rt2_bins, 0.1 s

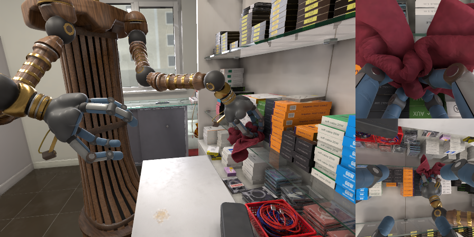R 730 -391 1114, 44 76 -47, -44 64 63, 109, tips 0 -65 179, 64 0 179, 0 64 179, -64 0 179. L 936 121 1015, 45 46 -77, -88 11 -46, 14, tips 0 17 178, 21 -1 178, 1 -17 180, -18 2 179. Camera 1159 -672 1273, -61 75 -24, 78 62 -4

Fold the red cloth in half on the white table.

0 128 128 128 128 128 128 112 128 128 128 128 128 128 128 128 128 128 128 128 127 129 128 128 128 128 254 128 128 128 128 128 128 128 128 128 128 128 128
